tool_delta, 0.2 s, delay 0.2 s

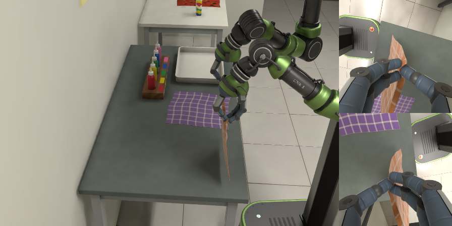R 204 729 1249, 0 100 -1, 98 0 -18, 0, tips 0 -13 142, 12 -1 141, -12 -4 144. L 194 730 1024, 0 100 0, -100 0 -9, 0, tips 0 16 143, 12 1 142, -12 3 144. Base. Camera 1022, 0 57 82, 100 0 0

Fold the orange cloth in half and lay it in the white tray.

R500499492500500500500t500518491i500493497m500485492 L500501491500499499500t500482492i500510495m500515491
